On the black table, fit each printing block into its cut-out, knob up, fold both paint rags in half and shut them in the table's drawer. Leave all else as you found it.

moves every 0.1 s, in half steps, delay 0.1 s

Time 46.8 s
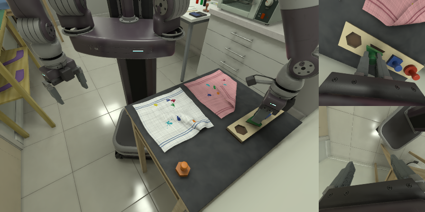C548 R420602354500600500555500584094e420477374 L594610334499600500563500578020e558502366

L505502510
L505502510
L503504508
L500508504
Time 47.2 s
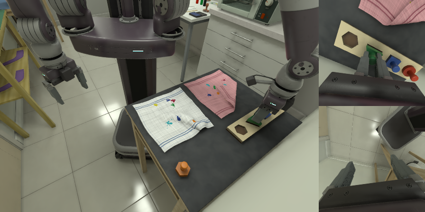C548 R420602354500600500555500584094e420477374 L595611335499600500563500578020e560503366

L500508502
L498508502
L498510502
L498510502
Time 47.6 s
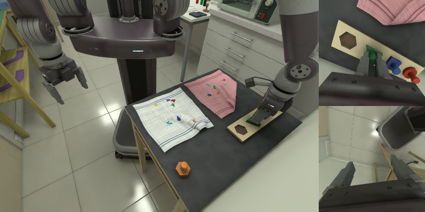C548 R420602354500600500555500584094e420477374 L595613335499600500563500578020e560504366

L498508502
L498498502
hold
hold
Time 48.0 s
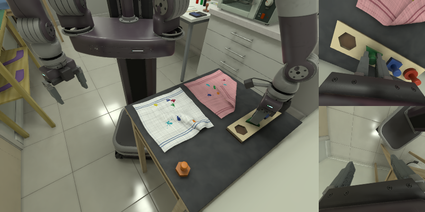C548 R420602354500600500555500584094e420477374 L595614336499600500563500578020e561505366

hold
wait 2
L500496500500500500535
hold
hold
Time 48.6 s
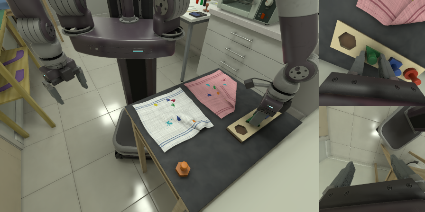C548 R420602354500600500555500584094e420477374 L595614335499600500563500578052e560505366

hold
L498492502
L498474502
L494454501
L479440492
